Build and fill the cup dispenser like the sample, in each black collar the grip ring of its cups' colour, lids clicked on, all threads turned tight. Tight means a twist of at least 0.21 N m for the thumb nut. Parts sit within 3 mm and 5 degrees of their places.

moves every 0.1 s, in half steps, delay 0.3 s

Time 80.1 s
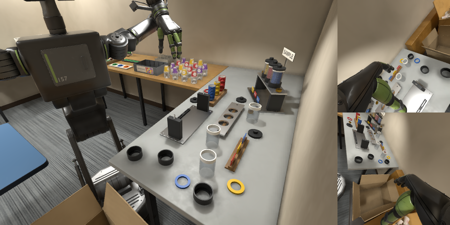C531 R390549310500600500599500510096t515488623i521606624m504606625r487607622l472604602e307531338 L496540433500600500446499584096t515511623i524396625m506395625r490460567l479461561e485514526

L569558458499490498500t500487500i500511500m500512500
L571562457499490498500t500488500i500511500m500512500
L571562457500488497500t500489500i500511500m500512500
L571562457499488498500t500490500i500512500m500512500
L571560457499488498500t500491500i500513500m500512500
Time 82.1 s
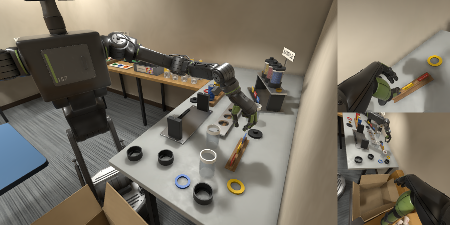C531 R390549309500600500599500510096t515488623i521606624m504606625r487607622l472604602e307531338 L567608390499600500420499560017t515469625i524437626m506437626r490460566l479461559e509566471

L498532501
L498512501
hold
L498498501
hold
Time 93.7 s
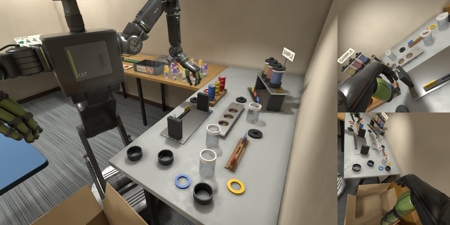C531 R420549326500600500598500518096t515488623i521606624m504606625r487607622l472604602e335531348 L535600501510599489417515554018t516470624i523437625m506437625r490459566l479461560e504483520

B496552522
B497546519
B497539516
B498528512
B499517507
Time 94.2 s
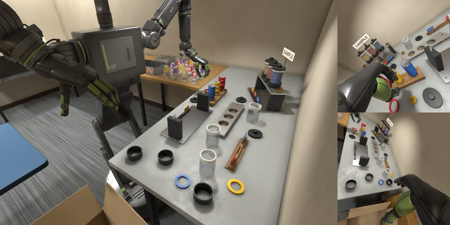C531 R451548346500600500597500525096t515488623i521606624m504606625r487607622l472604602e361531360 L551600530511599489413515547018t516470624i523437625m506437625r490459566l479461560e517482543

hold
hold
hold
hold
hold
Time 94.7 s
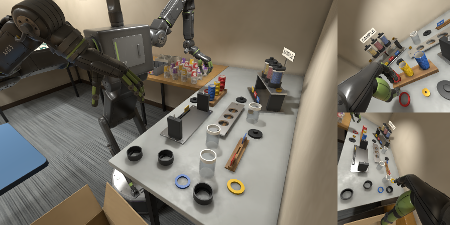C531 R462549354500600500596500528096t515488623i521606624m504606625r487607622l472604602e375531367 L557600541512599490412515545018t516470624i523437625m506437625r490459566l479461560e524482556

hold
hold
hold
hold
L497494497
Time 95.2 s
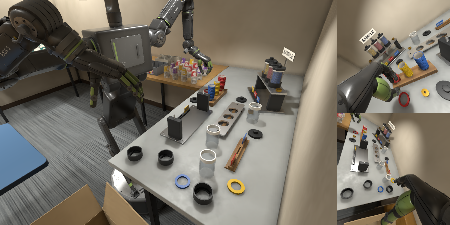C531 R462549354500600500596500528096t515488623i521606624m504606625r487607622l472604602e375531367 L557600541511599490412515545018t516470624i523437625m506437625r490459566l479461560e524482556

L498474488500504500500
L501452476502510499500
L502444465503512500500
L504446458503512500500e459456469
L507450458504512502500e428472526
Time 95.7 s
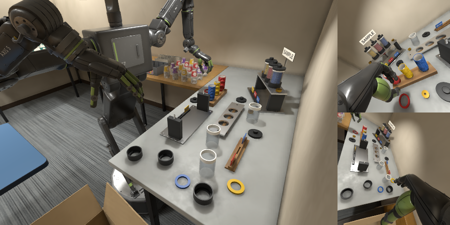C531 R462549354500600500596500528096t515488623i521606624m504606625r487607622l472604602e375531367 L557595538512599490413515548018t516470624i523437625m506437625r490459566l479461560e521478553

L508458460503510503500e406496581
L509460461503510503500e417516585
L509462461504510502500e445520559
L511466463504508502500e468520542
L510474465503506503500e476540559
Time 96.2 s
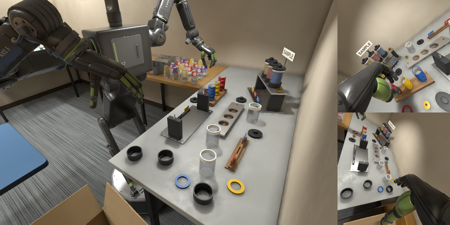C531 R462549354500600500596500528096t515488623i521606624m504606625r487607622l472604602e375531367 L559583527508599492419512557018t516470624i523437625m506437625r490459566l479461560e502473561

L510476468503506503500e475574586
L508474470503508503500e489572571
L507474471503508503500e507540533
L510468458504510505500e524518506
L518452433507514505500e544516497
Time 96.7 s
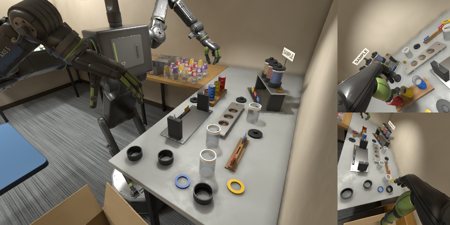C531 R462549354500600500596500528096t515488623i521606624m504606625r487607622l472604602e375531367 L562576518506600495423508563018t516470624i523437625m506437625r490459566l479461560e495483575

L517444423507516505500e555516491
L516448432505516506500e554512487
L510464453502512506500e541510487
L503482479e519506495
Le503502500
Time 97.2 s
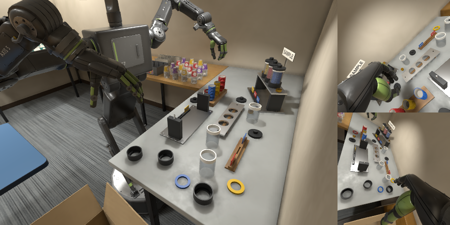C531 R462549354500600500596500528096t515488623i521606624m504606625r487607622l472604602e375531367 L566565503502600499431502572018t516470624i523437625m506437625r490459566l479461560e504490578

hold
hold
hold
hold
L501500502
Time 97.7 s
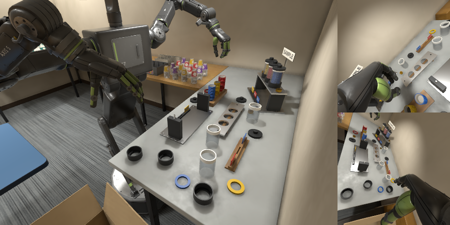C531 R462549354500600500596500528096t515488623i521606624m504606625r487607622l472604602e375531367 L567561499500600500433500575018t516470624i523437625m506437625r490459566l479461560e509491576

hold
L500500503
hold
hold
hold
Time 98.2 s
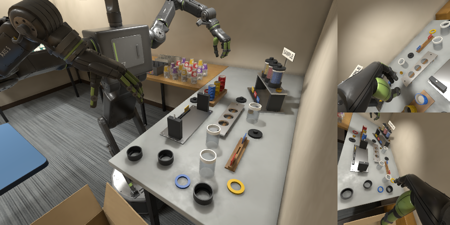C531 R462549354500600500596500528096t515488623i521606624m504606625r487607622l472604602e375531367 L568562499499600500433500575018t516470624i523437625m506437625r490459566l479461560e509491576

L500498500
L503502500e507508505
L506506501498498501500e512518508
L510508500497496503500e518526509
L513512497495496504500e523534509
L516518494494496505500e529544510
L521524491495496507500e536554509
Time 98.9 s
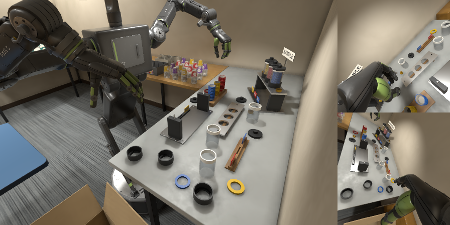C531 R462549354500600500596500528096t515488623i521606624m504606625r487607622l472604602e375531367 L569563499499600499433500574018t516470624i523437625m506437625r490459566l479461560e511493577

L524526485495496507500e541560505
L526532481495496507500e545570501
L525534474495494507500e550576492
L525538464495494507500e553580485
L525540455498494507500e555580475
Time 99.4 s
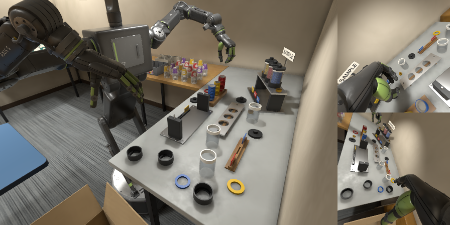C531 R462549354500600500596500528096t515488623i521606624m504606625r487607622l472604602e375531367 L575570495493600494430499571018t516470624i523437625m506437625r490459566l479461560e522510579

L523540447498496507500e557580463
L520540437499496506500
L517536426501496504500
L512534417502494506500
L507528411503496503500e550564419
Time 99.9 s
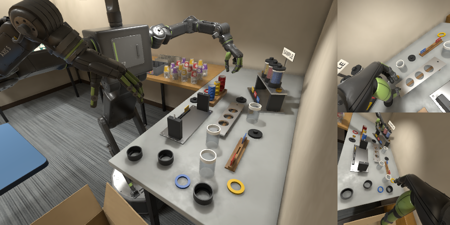C531 R462549354500600500596500528096t515488623i521606624m504606625r487607622l472604602e375531367 L582581481486599491427496568018t516470624i523437625m506437625r490459566l479461560e537532571

L503522407503496500500e543552415
L499514402506496498500e540542404
L492508400505496496500e535534398
L488498401505496493500
L483492405505496493500
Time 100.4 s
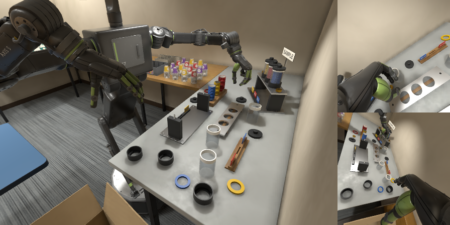C531 R462549354500600500596500528096t515488623i521606624m504606625r487607622l472604602e375531367 L585589459483598493425492565018t516470624i523437625m506437625r490459566l479461560e548546554

L480488410505496491500
L479484419504498489500
L477480425502498490500
L478478433502496490500
L480478444502496490500
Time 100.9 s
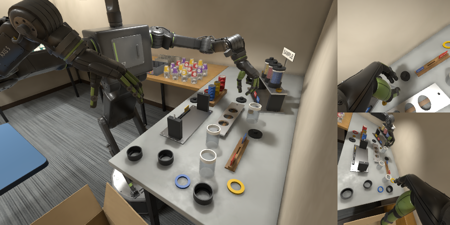C531 R462549354500600500596500528096t515488623i521606624m504606625r487607622l472604602e375531367 L581587431491600498422494562018t516470624i523437625m506437625r490459566l479461560e556553523

L481480456501498492500e498488447
L485482466502498493500
L489488478501498494500
L493492488
hold
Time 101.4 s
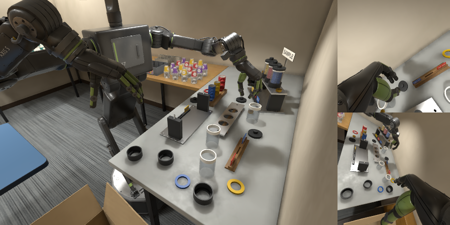C531 R462549354500600500596500528096t515488623i521606624m504606625r487607622l472604602e375531367 L577583417498600500420499560018t516470624i523437625m506437625r490459566l479461560e555552509

L498496501
hold
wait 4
L498498504
hold
hold
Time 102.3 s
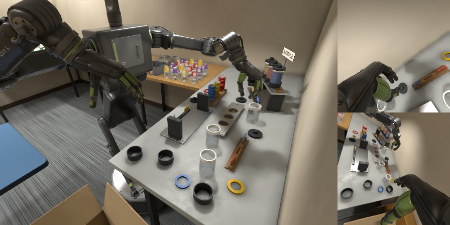C531 R462549354500600500596500528096t515488623i521606624m504606625r487607622l472604602e375531367 L576581414500600500420500560018t516470624i523437625m506437625r490459566l479461560e555551505

L501522494
L503550485
L505572475
L507580471
L507584468
L507582471
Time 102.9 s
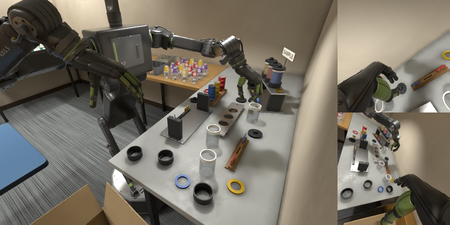C531 R462549354500600500596500528096t515488623i521606624m504606625r487607622l472604602e375531367 L576589412500600500420500560018t516470624i523437625m506437625r490459566l479461560e554555503

L505574481e485524473
L502562490500498497500
L502550496
L500542500
L500522503
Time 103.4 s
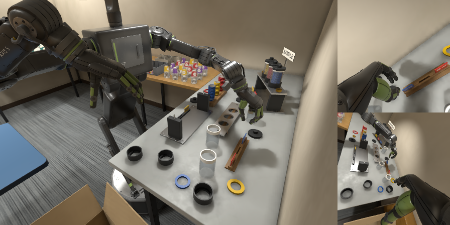C531 R462549354500600500596500528096t515488623i521606624m504606625r487607622l472604602e375531367 L578610404500600500420499559018t516470624i523437625m506437625r490459566l479461560e550563496

L498508504
hold
L500498503
hold
hold
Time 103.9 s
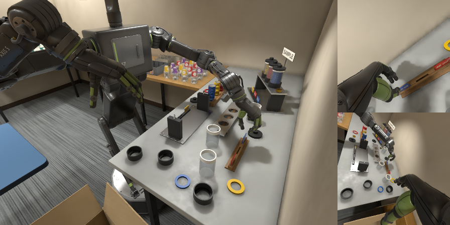C531 R462549354500600500596500528096t515488623i521606624m504606625r487607622l472604602e375531367 L578618404500600500419500559018t516470624i523437625m506437625r490459566l479461560e548566496

L500522503498502501500
L498546504
L498552504
L497544503
L497524503
hold
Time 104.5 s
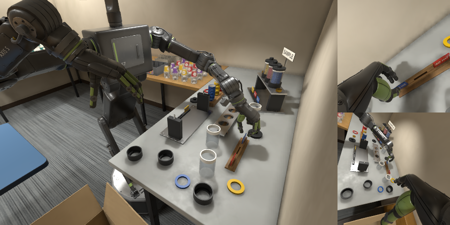C531 R462549354500600500596500528096t515488623i521606624m504606625r487607622l472604602e375531367 L578626404500600500420500560018t516470624i523437625m506437625r490459566l479461560e547569495

hold
hold
L501498502
Lt499496500i500504500m500504500
L503498500
Li500504500m500504500
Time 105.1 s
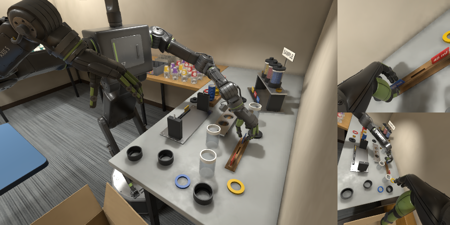C531 R462549354500600500596500528096t515488623i521606624m504606625r487607622l472604602e375531367 L577630404500600500420500560018t516470624i523437625m506437625r490459566l479461560e546571495

Lt500496500i500504500m500504500
Lt500496500i500504500m500504500
Li500504500m500504500
Lt500496500i500505500m500504500
Lt500496500i500505500m500504500
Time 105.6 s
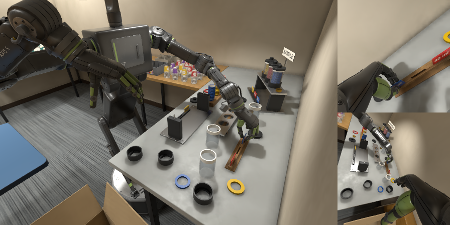C531 R462549354500600500596500528096t515488623i521606624m504606625r487607622l472604602e375531367 L578630403500600500420500560007t515465624i524442625m506442625r490459566l479461560e546571495

Lt500498500m500504500
Lt503476489i497511495m499510494r500500499l500500499
Lt507456472i494521488m498520486r500500497l500500497
Lt511447455i493528481m498526479
Lt510449457m498526480r500500497
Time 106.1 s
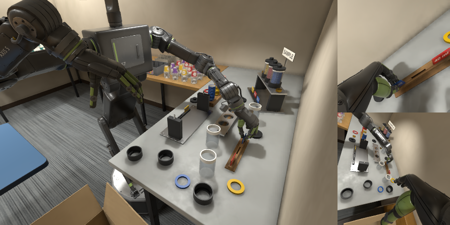C531 R462549354500600500596500528096t515488623i521606624m504606625r487607622l472604602e375531367 L578630403500600500420500560000t515461624i524448626m506448625r490459566l479461559e546571495

Lt510449458i492530481m497528480r500500497l501499498
Lt510450459l501499498
Lr500500497l501499498
Lr500500497l500500498
hold
